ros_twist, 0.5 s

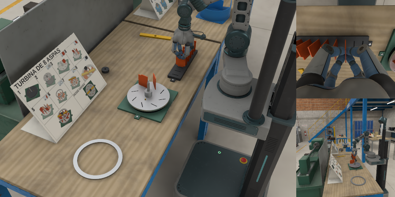R 361 -128 95, 0 0 -100, 71 70 0, 4, tips 0 -12 156, 11 0 157, 0 12 157, -11 0 157. Base. Camera -61 1186 1070, 31 -66 -68, -91 -42 -1

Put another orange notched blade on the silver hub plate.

twist: {linear: {x: 0.057, y: 0.129, z: 0.167}, angular: {x: -0.01, y: 0.00, z: 0.26}}
gripper: {position: 0.000}
thumb: {thumb_x: 0.000, thumb_y: 0.000, thumb_z: 0.000}
index: {index_x: 0.000, index_y: 0.000, index_z: 0.000}
middle: {middle_x: 0.000, middle_y: 0.000, middle_z: 0.000}
ring: {ring_x: 0.000, ring_y: 0.000, ring_z: 0.000}
cmd_vel: {linear: {x: 0.000, y: 0.000}, angular: {z: 0.000}}
